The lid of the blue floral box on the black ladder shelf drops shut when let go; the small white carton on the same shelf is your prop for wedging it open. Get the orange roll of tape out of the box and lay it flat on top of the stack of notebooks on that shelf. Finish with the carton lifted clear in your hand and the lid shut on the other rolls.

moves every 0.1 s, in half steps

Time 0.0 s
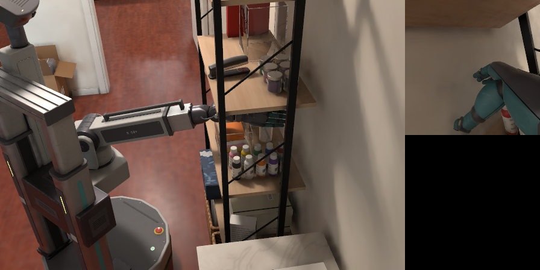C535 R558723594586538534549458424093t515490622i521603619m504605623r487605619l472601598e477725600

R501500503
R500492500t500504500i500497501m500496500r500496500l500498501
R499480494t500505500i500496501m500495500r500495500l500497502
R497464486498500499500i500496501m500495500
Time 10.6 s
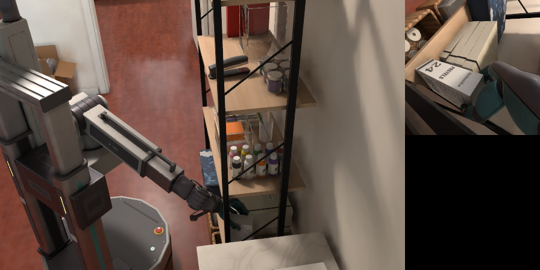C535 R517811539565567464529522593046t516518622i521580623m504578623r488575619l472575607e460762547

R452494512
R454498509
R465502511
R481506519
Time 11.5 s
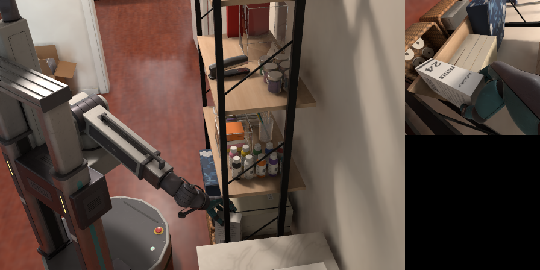C535 R507812544565567464529522593048t516517622i521580623m504578623r487575619l472574607e451762551

Rt499500500i500499500m501500500r500501500
Rt500499500i500501500m500501500l500501500
Rr500501500
Rt500500499i500501500m500501500r500501500l500502500
Rt500499500i500501500m500501500r500501500l500502500
Rt500495500i500505500m500505500r500505500l500505499
Rt499491501i500508500m500508500r500511500l500509498
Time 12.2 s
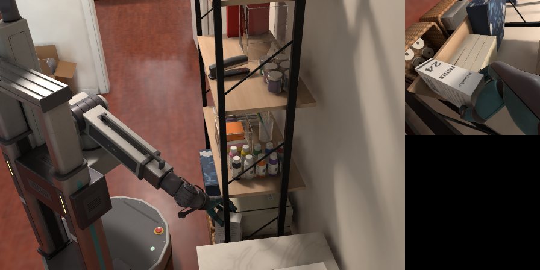C535 R507812544565567464529522593056t516513622i521585623m504583623r487580619l472579607e451762551

Rt499492500m500508500r500511500l500511497
Ri500502500l500509498
hold
hold
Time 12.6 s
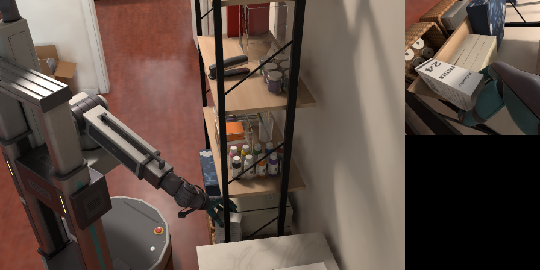C535 R507812544565567464529522593068t515506622i521589623m504589623r487589619l472590604e451762551

R499504502502498497500
R497510505506496490500
R496514507509494487500
R497514505508494484500
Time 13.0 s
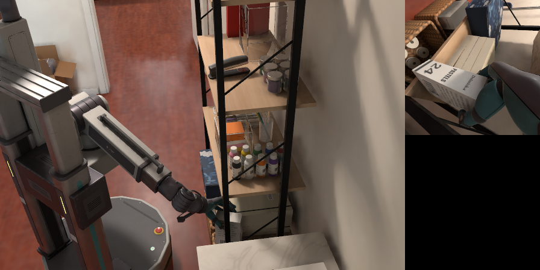C535 R506814545571563469528516595067t515506622i521589623m504588623r487589619l472590604e448766550

R496512502509494482500
R496510502509494482500
R497508501507496481500
R497508498506498480500
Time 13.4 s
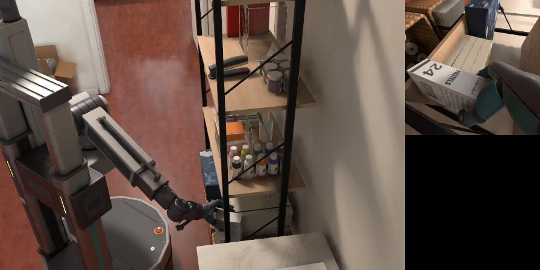C535 R506816545580554475526506596068t515506622i521589623m504589623r487589619l472590604e445773546

R496504495506500480500
R494502494504500479500
R495502492504500483500
R498502496501500491500
